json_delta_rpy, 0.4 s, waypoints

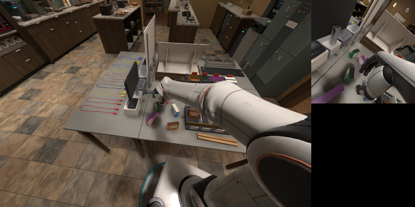R 473 344 131, -2 0 -100, 96 28 -2, 44, tips 21 33 177, 34 99 178, 9 99 177, -14 57 94, -30 55 85. Base. Camera 10 189 712, 58 26 -77, 41 -91 0

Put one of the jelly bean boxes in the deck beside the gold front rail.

{"arm": {"position": {"x": 90.1, "y": 19.3, "z": -13.7}, "rotation": {"roll": -0.2, "pitch": -0.3, "yaw": -26.5}, "thumb": {"thumb_x": 0.2, "thumb_y": 0.2, "thumb_z": 0.0}, "index": {"index_x": 0.0, "index_y": 0.1, "index_z": 0.0}, "middle": {"middle_x": 0.0, "middle_y": 0.1, "middle_z": 0.0}, "ring": {"ring_x": -0.1, "ring_y": 0.8, "ring_z": -0.8}, "little": {"little_x": 0.3, "little_y": 0.0, "little_z": 0.2}}, "base": {"forward": -0.1, "left": 0.2, "turn_left": 0.0}}
